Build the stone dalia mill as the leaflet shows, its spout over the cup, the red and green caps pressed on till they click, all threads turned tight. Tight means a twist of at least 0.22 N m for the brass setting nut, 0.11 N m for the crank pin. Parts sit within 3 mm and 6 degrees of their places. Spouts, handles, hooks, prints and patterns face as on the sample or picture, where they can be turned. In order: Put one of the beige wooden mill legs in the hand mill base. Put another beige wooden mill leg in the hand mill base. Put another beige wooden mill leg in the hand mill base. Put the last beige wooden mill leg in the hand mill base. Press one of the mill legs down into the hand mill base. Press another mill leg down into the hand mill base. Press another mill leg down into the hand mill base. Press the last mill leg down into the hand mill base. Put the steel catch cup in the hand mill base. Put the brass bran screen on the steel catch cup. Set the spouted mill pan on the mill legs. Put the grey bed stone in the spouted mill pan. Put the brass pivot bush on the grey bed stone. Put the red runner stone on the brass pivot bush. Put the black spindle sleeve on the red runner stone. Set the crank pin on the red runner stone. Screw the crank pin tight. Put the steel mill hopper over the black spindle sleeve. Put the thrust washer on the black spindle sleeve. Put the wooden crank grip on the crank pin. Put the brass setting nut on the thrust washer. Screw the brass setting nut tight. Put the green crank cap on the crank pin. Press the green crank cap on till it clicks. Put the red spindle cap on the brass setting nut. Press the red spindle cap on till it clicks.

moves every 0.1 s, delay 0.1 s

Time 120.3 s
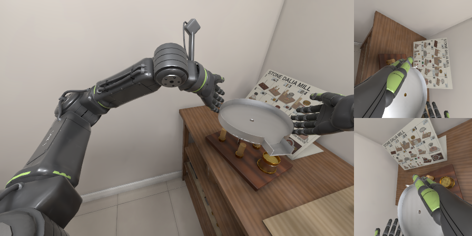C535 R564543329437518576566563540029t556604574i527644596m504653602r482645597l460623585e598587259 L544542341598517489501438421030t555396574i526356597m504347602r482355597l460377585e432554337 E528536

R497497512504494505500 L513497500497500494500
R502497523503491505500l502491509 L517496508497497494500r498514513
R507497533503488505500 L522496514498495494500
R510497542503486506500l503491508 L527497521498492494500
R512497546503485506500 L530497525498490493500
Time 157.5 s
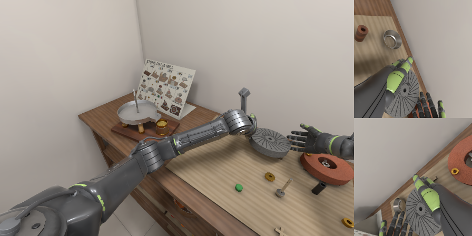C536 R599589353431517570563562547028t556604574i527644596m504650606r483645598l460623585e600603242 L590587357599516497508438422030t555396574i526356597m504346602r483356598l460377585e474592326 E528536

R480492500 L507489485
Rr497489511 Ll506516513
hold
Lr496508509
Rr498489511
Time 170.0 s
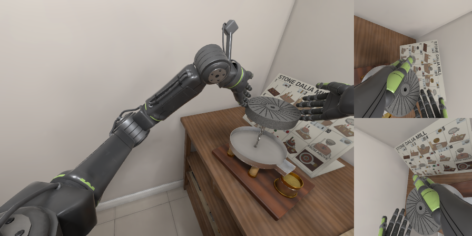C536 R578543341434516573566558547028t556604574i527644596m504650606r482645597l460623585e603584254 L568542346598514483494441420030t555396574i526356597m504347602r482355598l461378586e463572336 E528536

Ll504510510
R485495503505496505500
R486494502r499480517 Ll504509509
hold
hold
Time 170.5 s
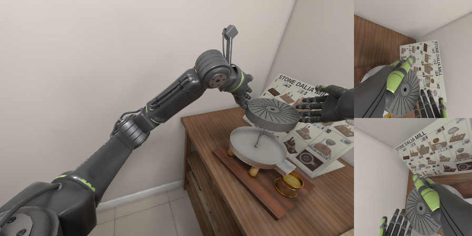C536 R578545341434515574566558547028t556604574i527644596m504650606r482645597l460623585e604586253 L568543346598513483494441420030t555396574i526356597m504347602r482355597l460378586e464574336 E528536

R487496504503496505500 L509495491
R487499505502496506500 L509498492497504494500l504509509
R487501504 L509500492r501517514
R486502503 L509500490l504509508
R486500502 L508500489l504508508
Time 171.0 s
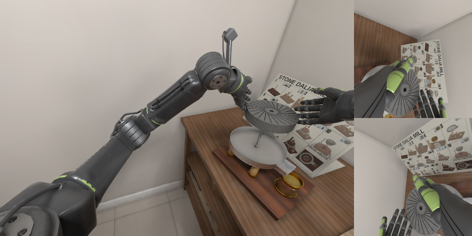C536 R579547342434515574566560546028t556604574i527644596m504650606r483645597l460623585e603587252 L569546347598513483495440420030t555396574i526356597m504347602r482355597l460378586e463575335 E528536

R486499502 L508499489r500517515l504509508
R486498502r498480516 Lr501518515
Lr501518516
hold
Ll504509509
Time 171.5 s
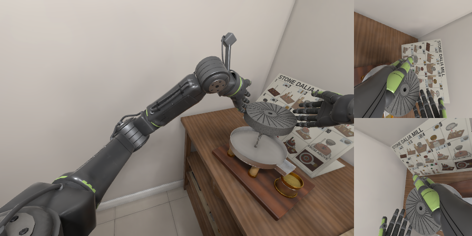C536 R579549342434515574566560546028t556604574i527644596m504650606r483644598l460623585e603589252 L568547347598513483495440420030t555396574i526356597m504347602r483355597l460378585e463576335 E528536

Rr498480517 L508494489l504508509
R486498502 L508498489r500517516
R486505502 L509504489
R487514502m500499500r497481516 L509512489e499517495
R487521502m500503496 L509519489r501517516l504508509e496521494
R486525502 L508524489l504508508
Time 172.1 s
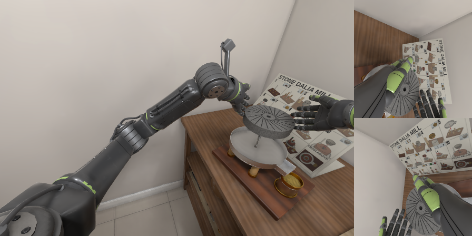C536 R579553342434515574566560546028t556604574i527644596m504650607r483645598l460623585e603592250 L569552347598513483495440420030t555396574i526356597m504347602r482354597l460377585e461579335 E528536

R486526502 L508525489r501517515
R486526502 L508525489l504509509
R486526502 L509524489
R486523502 L509521489r500519516l504510509
R486518502l506492508 L509517489498505493500
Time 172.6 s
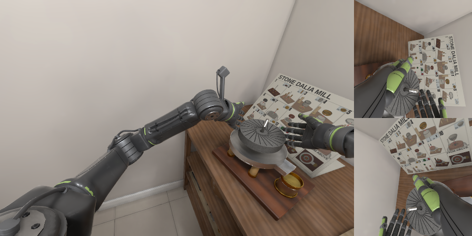C536 R578570342434515574566560546028t556604574i527644596m504650606r482645598l460623585e600603242 L569569347598513483495440420030t555396574i526356597m504347602r482354597l460377585e457589331 E528536

R486511503r498481516 L509510489l504510509
R486506503 L509505488l504510510e500509495
R486503503 L509501488r501518516l504509509
R485501503r498482516 L509499489
R486500503 L509498489l504509509
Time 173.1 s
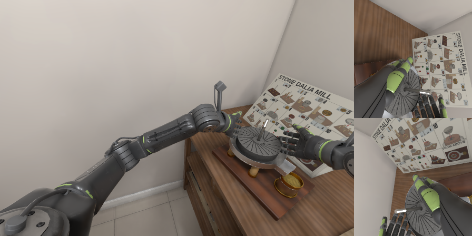C536 R579579342434516574566559546028t556604574i527644596m504650606r482645598l460623585e598608238 L568578347598513483494439421030t555396574i526356597m504346602r482355597l460378586e454594329 E528536

R486499502 L509498490498504494500
R488500502503496506500 L508498490
R489501503502497506500 L508499491l502508508
L508499491497503494500
Rl503493507 Lr498516514l500506506
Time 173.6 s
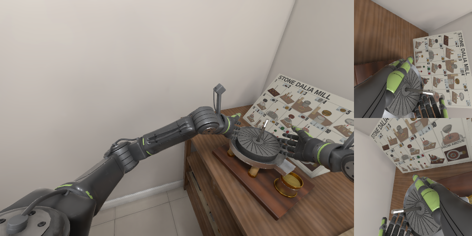C535 R579581342434516574566559546028t556604574i527644596m504650606r484644599l463622586e598609237 L568580348598514483495440420030t555396574i526356597m504347602r484356599l463379587e454595329 E528536

Rr495484514l502493506 L509497491497504494500
Rl501494506 Lr497515513l499506506
Rr494484513 Lr496515513l499506505
Rr494484513l500495505 Lr496514513l498506506
R490498502502497505500r493484513 L507498493498503495500r496514512l498506505
R493498501502497504500r493485512l500495505 L505498495498502496500l498505504
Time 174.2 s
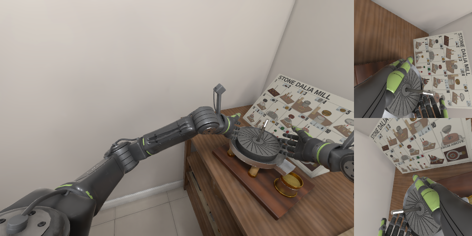C535 R579581342435516574566559546028t556604574i527644596m504650606r484643600l462621587e598609238 L568580348598514483495440420030t555396574i526356597m504347602r484357599l462379588e454595329 E528536

R496498500501498503500r494486511 L503499497498502497500r497514512l498504503
R498498499501499503500r494487510l501496504 L501498497499502497500r497512510l499503503
R498497498501499503500 L499497498499501498500
R499495497501499502500r496492507 L498495498
R498490497r497493506 L499489497r499509507l500498497
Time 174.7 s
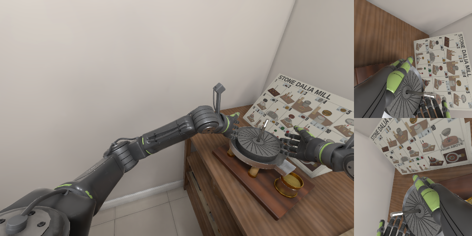C536 R581581342435517574567558546028t556604574i527644596m504650606r480638604l461618591e599608237 L567580349597516484497441420030t555396574i526356597m504347602r481362605l460383592e453594329 E528536

R498483497l500501499 L499482497r500507506l500496496
R499473497r499495504l499504496 L498473497r501506505l500494494
R501466497r500496504l499505495e509482513 L497467499r501504503
R505467497r504507494l499504495e510480511 L494467503r502492493e502481509
R507472496r505509492 L493471504r502490492l500499499
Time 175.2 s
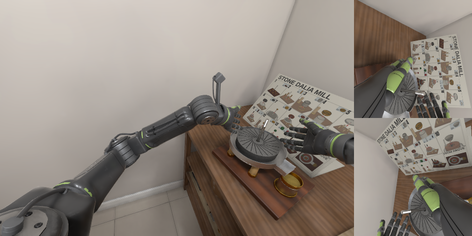C535 R582569341434516574566559546028t556604574i527644596m504650606r477634608l461621587e603601242 L566568349598514483495440420030t555396574i526356597m504347602r481368609l460378586e455588333 E528536

R504482497r505508492 L494482502r501490491
Rr502506494 L497493500r500494493
R499498499
hold
Rl500500501 L499499498
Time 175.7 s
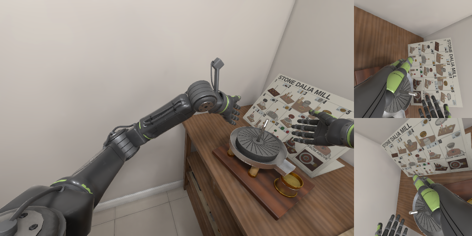C535 R583563340434516574566559546028t556604574i527644596m504650606r482645598l461622585e604599243 L565562350598514483495440420030t555396574i526356597m504347602r482356598l460377585e455585334 E528536

L497499495
Rl499500500 L494500490
L490501481
L486502472
Rl500501500 L483503468
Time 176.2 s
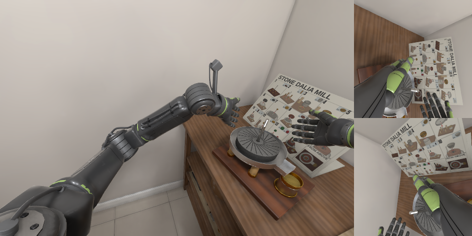C535 R583563340434515574566559546028t556604574i527644596m504650606r482645597l460622585e604599243 L562563346598514483495440420030t555396574i526356597m504347602r482355597l460377585e453587333 E528536

L483503470
L488502477e491502499
Rl500500499 L493501486
Rl500501498 L497500493
hold
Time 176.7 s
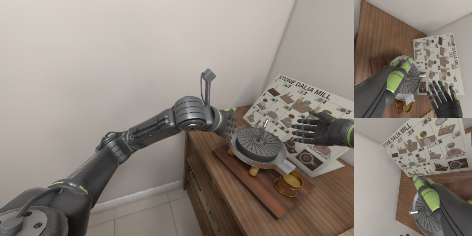C535 R583563340434515574566559546028t556604574i527644596m504650606r482645597l460623585e604599243 L555564333598514483495440420030t555396574i526356597m504347602r482355597l460377585e448589332 E528536

Rl500501499
Rl500501498
L499498499
B498496494
B495489484
B491480472
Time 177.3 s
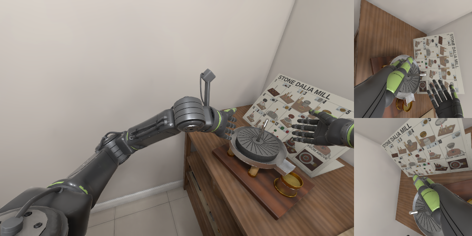C536 R583563340434516574566559546028t556604574i527644596m504650606r482645597l461621588e605598240 L555565333598513483495439421030t555396574i526356597m504346602r482355597l460377585e450589331 E528536

B487472461
B483465451
B480459442
B478454435
Rm500499500 B475450428
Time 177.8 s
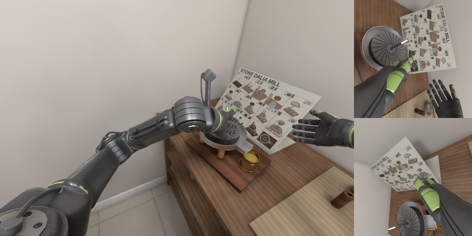C536 R583563340434516574566559546028t556604574i527644596m504650606r482645597l461621588e604599242 L555564332598514483495440420030t555396574i526356597m504347602r482355597l460377585e449589332 E528536

Rm500503496 B473447424
B472446422
B472446422
B472447422
B474448425
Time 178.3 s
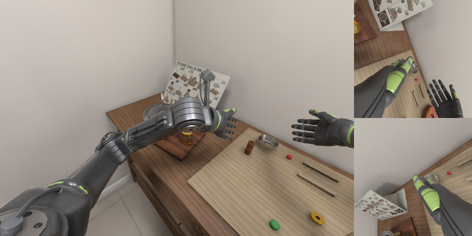C535 R583563340434515574566559547028t556604574i527644596m504650606r482645597l461621588e606598237 L555564332598514483495440420030t555396574i526356597m504347602r482355597l460377585e453589331 E528536

B476451430
B478456436
B480461444
R496498500500500500500 B484467453
B488474463
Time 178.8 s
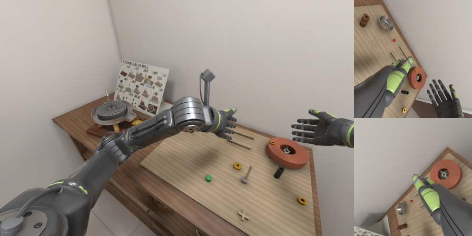C535 R583563340434515574566559547028t556604574i527644596m504650606r482645597l461621587e603598244 L555564333598514483495440420030t555396574i526356597m504347602r482355597l460377585e447589333 E528536

B492482473
R498500502 B496490485
hold
hold
hold
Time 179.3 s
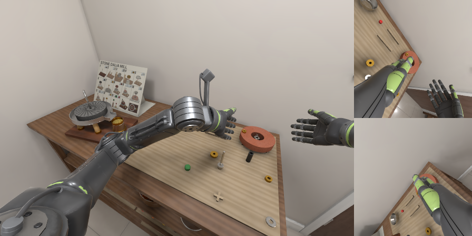C535 R583563341434515574565559547028t556604574i527644596m504650606r482645597l461621587e603599244 L554564333598514483495440420030t555396574i526356597m504347602r482355597l460377585e447589333 E528536

hold
hold
hold
hold
hold
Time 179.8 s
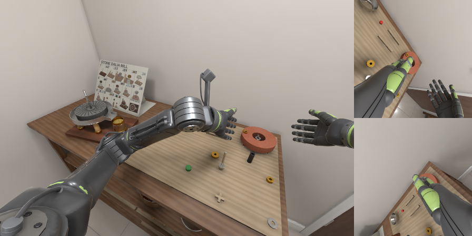C535 R583563340434515574566559547028t556604574i527644596m504650606r482645597l460622587e604599243 L555564333598514483495440420030t555396574i526356597m504347602r482355597l460377585e448589333 E528536

hold
Lt509506503i498504505m500506506r500501501
Lt522530519i494515515m499540523r501517514l501505505
Lt516560537i491523520m500588512r504569521l505535519
Lt485585546i491531521m502597475r507598489l514572506
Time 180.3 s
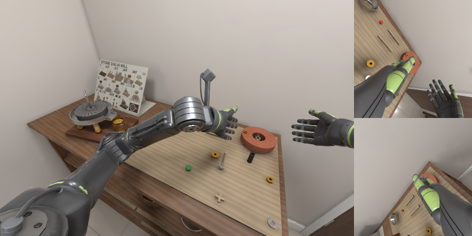C535 R583563340434515574566559546028t556604574i527644596m504650606r482645597l460622587e604599243 L555564333598514483495440420028t571411584i523365606m504370619r483365606l460380589e448589332 E528536

Lt446588533i494525514m503567454r507582454l517576472
Lt445561515m502525462r504538449l510548457
Lt466534500m501505486
Lt487513497m500502493l504500489
Lt493497500i500505502m500500495r500500498l502500497
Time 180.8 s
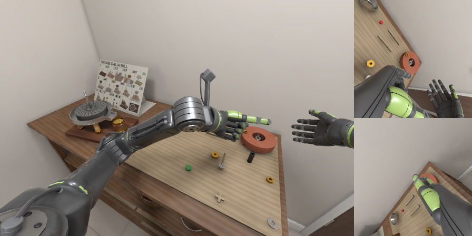C535 R583563340434515574566559547028t556604574i527644596m504650606r482645597l460622587e604599243 L555564333598514483495440420069t521509624i515394624m506456579r490460567l478461562e448589332 E528536

R503497496499498497500 L503503498502501503500t495489501i500512502
R507495493497495493500 L507509498504502506500i500512502m500500499
R511493490495492489500 L512515497507503510500t499489500i500513500
R513492488494490487500 L516520496510504513500t499490500i500510500
R513491487494489486500 L518523495511505514500t500490500i500510500
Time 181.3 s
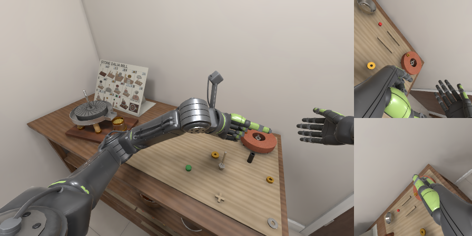C535 R586562338431525568568555549028t556604574i527644596m504650606r482645597l460622587e607594242 L558569332596523482497444417052t515499625i515408626m506456574r490460566l479461560e451588333 E528536

R513491487493489486500 L518524496511505515500t500494500i500504500
R513491487493490485500 L517523496511505515500t500494500i500507500m500500499r500500499l500499499
R512491487494490485500 L517523496510505515500t500500499i500502500m500500499r500499500
R512492487494489486500 L518523496510505515500t500498500i500504500m500499500r500499500e523489501
R511492487493489486500 L518523496511505515500t500501500i500501500m500500501r500500501e525488500
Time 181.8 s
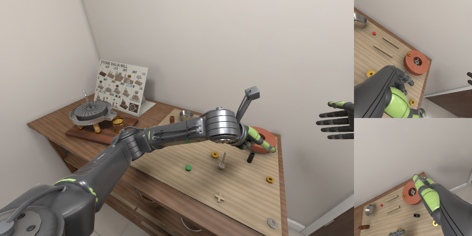C535 R593559329430553547570542557028t556604574i527644596m504650606r482645597l460622586e614579242 L568585330582554481502464407036t515489624i515419626m506457574r490460566l479461559e465583334 E528536

R511491488493490486500 L518523495511505515500t501486499i501515498m500500499r500500499l500500499e525491498
R511491488494490485500 L518524495511505515500t500497500i500501500m500501500r500501500l500501500e527492496
R511491488495489485500e508475495 L518523495510505514500i500498500
R511492488495489485500e509474491 L518523495510505514500m500500501r500500501
R511491487496490485500e509475488 L518523495511505515500
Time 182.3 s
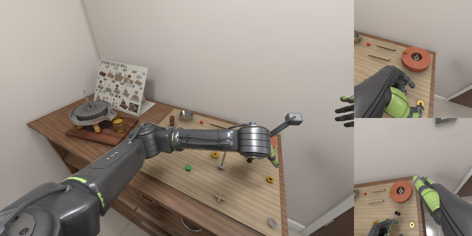C535 R601556322440575526568531567028t556604574i527644596m504650606r482645597l460622586e618566240 L578599328562577487499484401030t515484625i515423626m506457574r490460566l478461559e479578331 E528536

R510492487497490485500e507480489 L517524496511505514500
R510492487498490485500e505485491 L513526496508504511500
R509492488498490484500e503486495 L509527497506502508500
R509492488498490484500e505485491 L504524498503501504500
R509492487498489484500e505483487 L501517499
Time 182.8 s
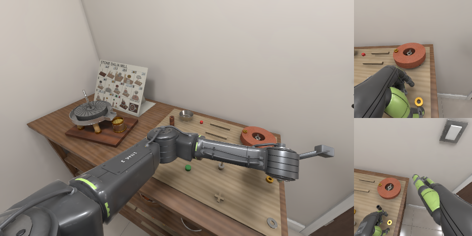C535 R607553316458590513562518577028t556604574i527644596m504650606r482645597l460623586e620559236 L585612326545589497494499400032t515485625i515421626m506457574r490460566l478461559e489577326 E528536

R510493487498489485500 L499509500500500500500
R510493487498490485500
R509493487498490485500 L499499499
R509493487498490484500l500501498
R508495488498491486500
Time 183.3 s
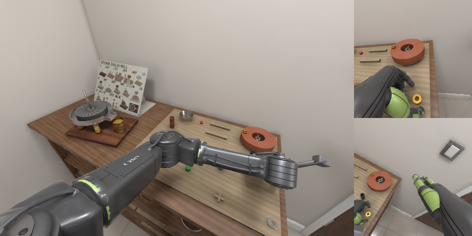C535 R614551309484599503549505587028t556604574i527644596m504650606r482645597l460623586e622553231 L586618326543590497494500400032t515485625i515421626m506457574r490460566l478461559e489580325 E528536

R506495491498493490500
R503496495499496494500m500499500
Rm500503496l499502498
hold
hold
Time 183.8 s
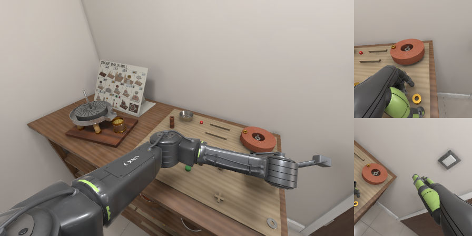C535 R618550305500600500540500592027t556604574i527644596m504649608r482645597l460622586e623551228 L586618326544590497494500400032t515485625i515421626m506457574r490460566l478461559e489580325 E528536

R498499499l500502498
Lt500493500i500505500
L499504500t500486500i500512500
L499510501501500499500i500512500
L499513501t500495500i500506500
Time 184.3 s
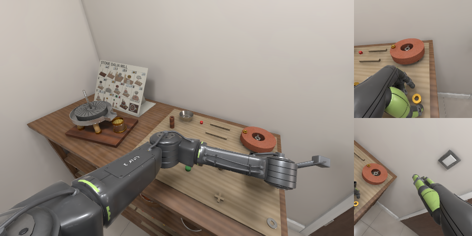C535 R618550305500600500540501592028t556604574i527644596m504650606r482645597l460624584e623551228 L586620326544590497494500400016t515474625i515431626m506457574r490460566l478461559e489581325 E528536

L499512500t501491498i501509498m500500499r500500499l501499499
L498508499t500497500i500504500m500499500r500500499l501500500
L498504500t501491497i501510497m500500499
Lt502480493i503521492m500500497r500500497l500500498
Lt503471487i505529486
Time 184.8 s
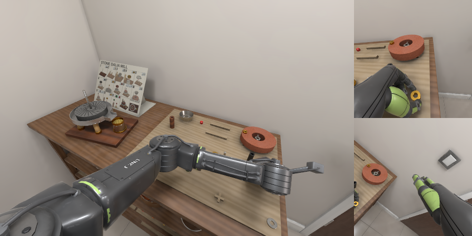C535 R618550305500600500540501592028t556604574i527644596m504650606r482645597l460624584e623551228 L586624327544590498494500400008t516469624i516437624m506456573r490460565l479461559e489583324 E528536

Lt502472489i504526489m500500497r500500497l501500497
Lm500500497r500500497l501499497
Lt502474490m500500497
Lt504475490i500525489m500500497r500500497l500500498
L499498499t505477491i499523490m500500497r500500497l500500498
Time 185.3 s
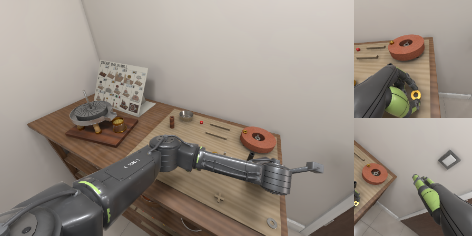C535 R618550305500600500540501592028t556604574i527644596m504650606r482645597l460624584e623551228 L586624327544590498494500400006t513468623i521438625m506456569r490460561l479460555e489584324 E528536

L499493500t506478492i499522491m500500497l500500498
L499486500t506479493i499520492m500500497r500499497l500499498
L495473502500499500500i497521491m500500497
L488462504500498500500t505480493i500519492m500499498l500499499e497481509
L475462510500495500500t503483494i502516494r500499499l500499499e486481514
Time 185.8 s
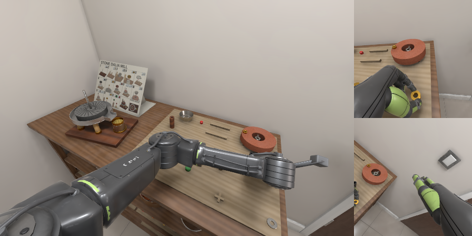C535 R618550305499600500540501592028t556604574i527644596m504650606r482645597l460624584e623551228 L584616327544590498495500400007t517469624i515438624m506456564r490459557l479459552e489581325 E528536

L462470517500492500500t500485495i502513496m500499499e477487515
L455477521500490500500t500487496i502512496r499499499e470492515
L453480522500490500500t499487496r499498499e467493514
L452482521500490500500i502513496e466494512
L453481522500490500500t499486496i502514496e466493510
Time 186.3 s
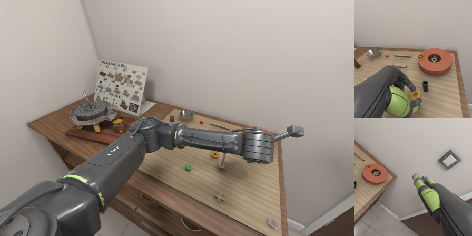C535 R618549305500600500540501592028t556604574i527644596m504650606r482645597l460624584e623551228 L564602338544590505511501401008t518469624i515437625m506455563r490458556l478459551e476574333 E528536

L453481522500490500500t500485495i503515495e464492509
L453481522500490500500e465491507
L452481522500490501500
L452481522500490501500
L453481521500490500500e465491501
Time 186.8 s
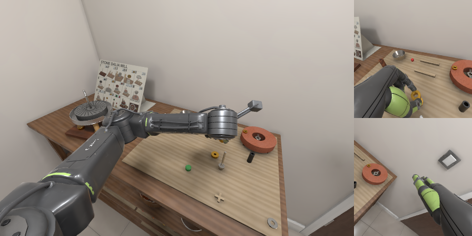C535 R618549304499600500540501592028t556604574i527644596m504650606r482645597l460624584e623551228 L539592351542590513529501404008t517469624i516437625m506455563r490457556l478459551e456570338 E528536

L453481521500490500500e462481500
L452482521500490500500t500484495i502516495e460479498
L452483521500490500500e463486495
L451484521499490500500e465493493
Re499499501 L451483520500490500500e465492490
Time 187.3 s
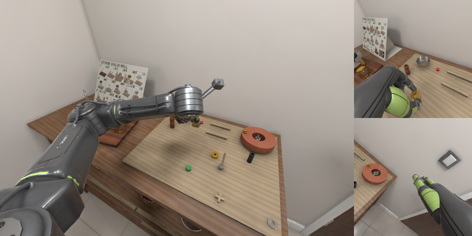C535 R618549305500600500540500592028t556604574i527644596m504650606r482645597l460624584e623551228 L512582364539589522548500412008t516469624i516437625m506455563r490457556l478459551e432561337 E528536

L451485519500490501500t501486496i502515495e466492489
R499497499500500500500 L452483520500490500500
L452488519500490500500t500487497i501514496
L451488518500490501500t501488497i501513496
L450487518500490501500
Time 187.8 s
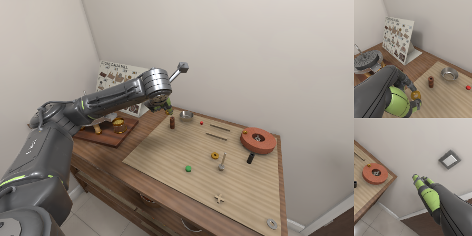C535 R618551305499600499540501592028t556604574i527644596m504650606r482645597l460624585e624552227 L488577375535590528562500421008t516469624i516437625m506455563r490457556l478459551e417560332 E528536

L450487519500490500500t501490497i502510497
R500499499 L450488518501490500500t500493498i501508498
L450488517501490500500t500494498i501506498
L450489517500490500500t500495499m500500501r500500501
L451490517500490500500i500505499m500500502l500500501
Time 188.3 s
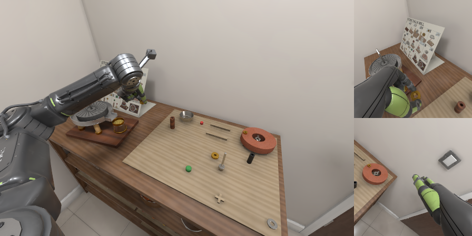C535 R618550305499600499540501592028t556604574i527644596m504650606r482645597l460624585e624552228 L461571386529590534575500434009t516470624i516437625m506455563r490457556l478459551e404558323 E528536

L450491517500490501500t500492498i501508498
L449491516501490501500t501488497i502511497
L450490516501490500500t501490497i502511497m500500499l501500500
L450491516500490500500i501510497r500500499
L450491516500490500500t500492498i500509498l500500499
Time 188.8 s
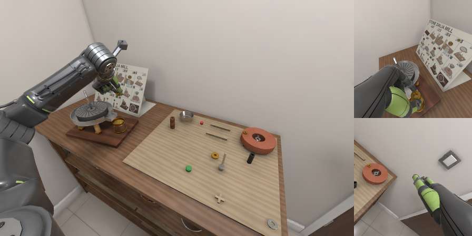C535 R618550305499600499540501592028t556604574i527644596m504650606r482645597l460624585e624552228 L432566398522590538587500450008t515469624i516437625m507455563r490457557l478458552e395557316 E528536

L450491516501490501500t500493498i500508498
L450490516501490501500i501508498
L450490516501490500500t500494499i501507498l501500500
Rm500499500 L451490516501490500500t500496499i501505498m500500502r500500501l501500501
Rm500503496 L452492515501490501500i501505499m500500503r500501502l501501502
